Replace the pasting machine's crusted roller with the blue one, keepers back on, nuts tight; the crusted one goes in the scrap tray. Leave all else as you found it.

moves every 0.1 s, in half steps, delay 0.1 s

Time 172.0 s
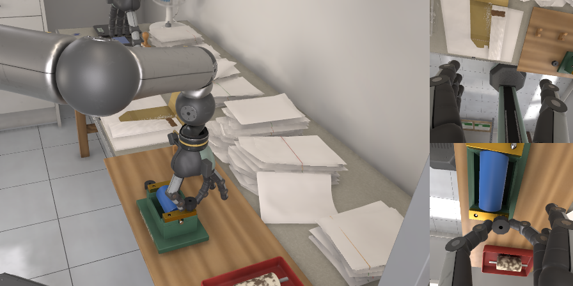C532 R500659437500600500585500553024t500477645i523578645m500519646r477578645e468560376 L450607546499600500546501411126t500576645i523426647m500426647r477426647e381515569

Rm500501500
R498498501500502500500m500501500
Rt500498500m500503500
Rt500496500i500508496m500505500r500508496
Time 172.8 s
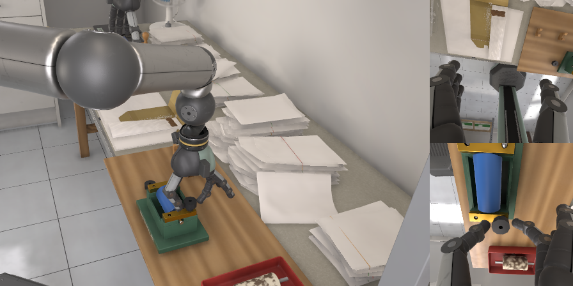C532 R500659437500600500583500556036t500472645i523593637m500525646r477594636e469558377 L450607546499600500546501411126t500576645i523426647m500426647r477426647e381515569

R498498499500396500500i500504496r500506495
R496498499501390502500i500507494
R496498501501388502500r500502498e504482514
R498498501500388500500
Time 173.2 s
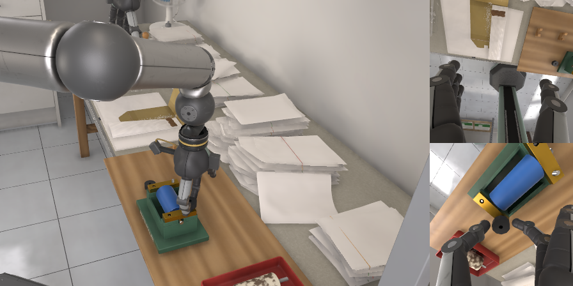C532 R500659437500600500519500598036t500472645i523597634m500526646r477602630e469556378 L450607546499600500546501411126t500576645i523426647m500426647r477426647e380515569

R498496501500388500500
R498498499501390502500i500504497
R498498501501388502500
R498498501500388500500i500502498
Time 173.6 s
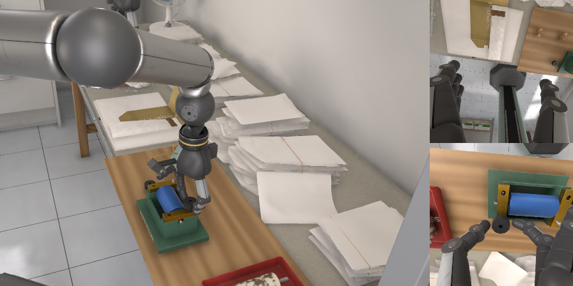C532 R500659437500600500438500579036t500472645i523602630m500526646r477602629e469552379 L450607546499600500546501411126t500576645i523426647m500426647r477426647e381515569

R498496501500390500500
R498498501501390502500e502508501
R498498501501386502500
R498500499500388500500
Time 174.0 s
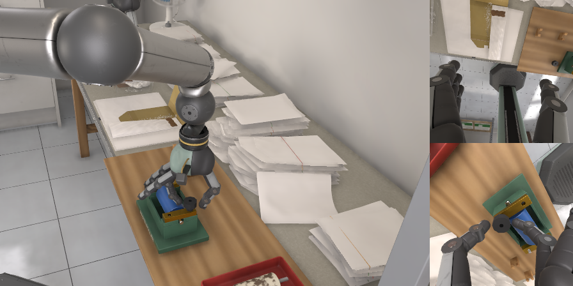C532 R500659437500600500400500506036t500472645i523603629m500526646r477602629e469552379 L450607546500600500546501411126t500576645i523426647m500426647r477426647e381514569

R496498501502388499500e501504502
R496496501501390502500
R498498499501388502500
R499496502502388499500e502502506
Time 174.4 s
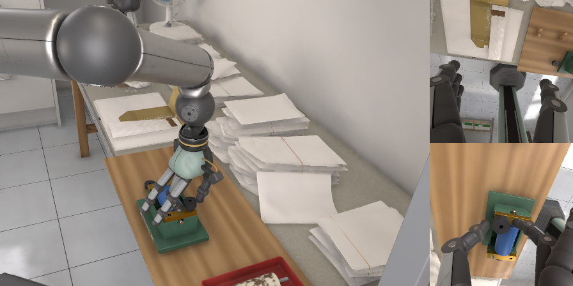C532 R500659437499600500430500428036t500472645i523603629m500526646r477602629e469552379 L450607546499600500546501411126t500576645i523426647m500426647r477426647e381515569

R498498501500390500500t500502500m500499500
R498498499500390500500t500505500m500496500e502500506
R498498501500392500500t500505500e502508499
R496498501501404502500t500505500m500496500
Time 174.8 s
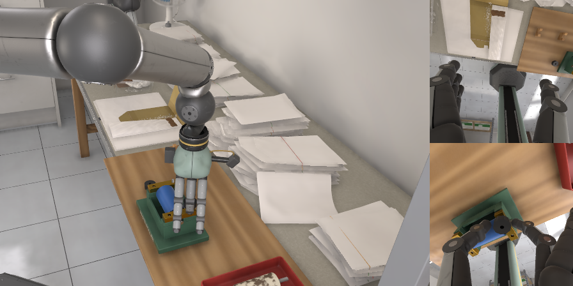C532 R500659437500600500507500400031t500475645i523603629m500524646r477602629e469551379 L450607546499600500546501411126t500576645i523426647m500426647r477426647e380515569

R496498501501426502500t500505500m500496500
R498498501500486500500m500495500
R498496501499548498500t500502499i500499501m500497499
R498498501499588498500t500505498i500496503m500491497r500498502
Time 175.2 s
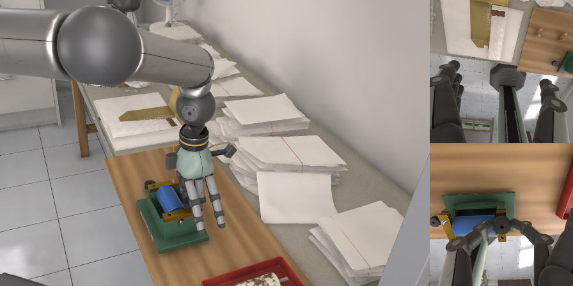C532 R500658437500600500530500405025t500478645i523603629m500521647r477602629e469553379 L450607546499600500546501411126t500576645i523426647m500426647r477426647e381514569

R496498501499606498500t500509496i500494505m500485494r500495504e502514499
R498498501499610498500t500510496i500494505m500484494r500494505
R496498501499612498500t500510497i500494505r500494505e501504504
R496496501500614500500i500494505m500484494r500494505
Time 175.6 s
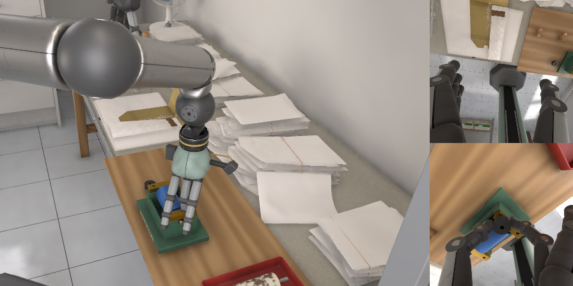C532 R500659436500600500461500408023t500480644i523597634m500520646r477597633e469555378 L450607546499600500546501411126t500576645i523426647m500426647r477426647e381514569

R496496501500612500500i500493505r500493505
R496498501499612498500i500493504r500493504e502510499
R497498503499612498500i500494504m500484495r500493504
R497496503499614498500i500494504r500493504
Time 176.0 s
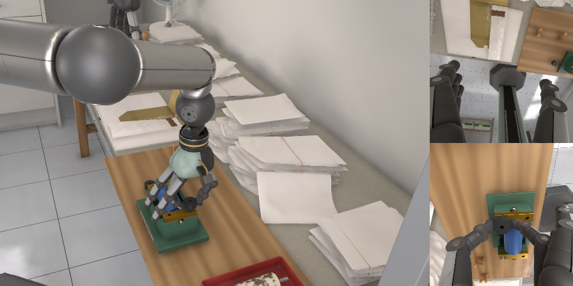C532 R500659436500600500405500469023t500479645i523588640m500520646r477589639e469557377 L450606546499600500546501411126t500576645i523426647m500426647r477426647e381515569

R497496503500612500500i500493504r500493504
R497498503500610500500i500497502r500494503e502510506
R497498503499612498500i500499500r500494503
R497496503499612498500e501504504
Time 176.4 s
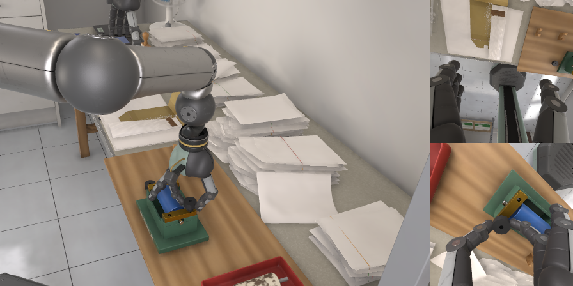C532 R500659436500600500420500560023t500479645i523583643m500519646r477581643e468560376 L450607546499600500546501411126t500576645i523426647m500426647r477426647e381514569

R499498502499612498500e503490512
R499498504499612498500t500511496i500497501r500498501
R499496502500614500500e502502508
R499498502500614500500i500496502m500486495e503500503
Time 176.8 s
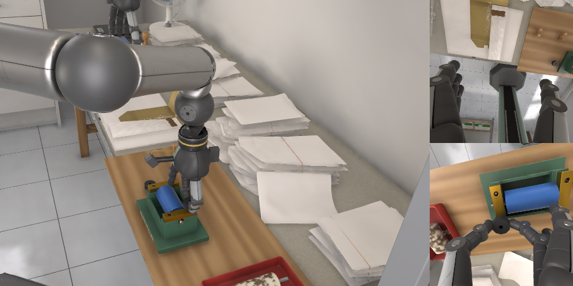C532 R500659436500600500482500598023t500478645i523581643m500519646r477578645e469559377 L450607546500600500546501411126t500576645i523426647m500426647r477426647e381515569

R499498502499612498500e502498508
R499498502499610498500
R499496502499610498500t500508497m500489496e501510504
R498498501499600498500t500503499m500496499e502496508
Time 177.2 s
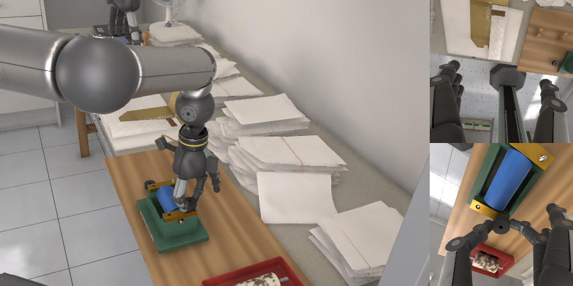C532 R500659437500600500562500578023t500478645i523579645m500519646r477578645e469560377 L450607546499600500546501411126t500576645i523426647m500426647r477426647e381515569

R498498501499574498500t500499500i500501499m500501500
R498496501500514500500e503492510
R498498501501452502500m500501500
R498498501500412500500t500499500m500501500
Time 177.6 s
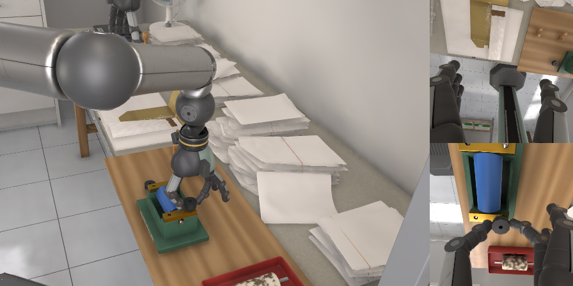C532 R500659437500600500583500556026t500476645i523579644m500520646r477578645e469559377 L450607546499600500546501411126t500576645i523426647m500426647r477426647e381515569

R498498499500394500500t500497500m500503500e503484510
R498498501501388502500t500496500m500504500
R498498501501388502500t500496500
R496498499500390500500t500498500i500509496m500503500r500510495
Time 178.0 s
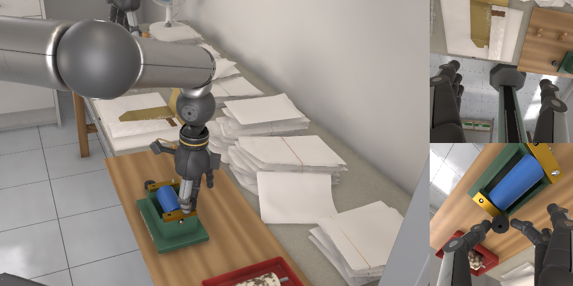C532 R500659437499600500518500598032t500473645i523579644m500523646r477578645e469556378 L450607546500600500546501411126t500576645i523426647m500426647r477426647e381515569

R496496501502388499500i500513493r500516491
R498498499501388502500i500514492r500516490
R498498499501388502500i500512491r500514490
R498498501500388500500i500510492r500509493e503486512
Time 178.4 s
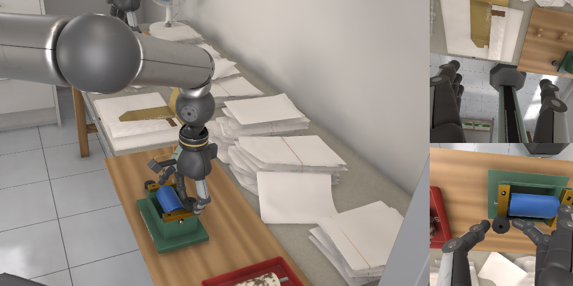C532 R500659437500600500438500579036t500472645i523594637m500526646r477593636e469554378 L450607546499600500546501411126t500576645i523426647m500426647r477426647e381515569

R498498501500388500500i500504496r500506495
R498498501501390502500i500503498r500504497
R498498501501390502500e502508501
R498498501502388499500i500504497
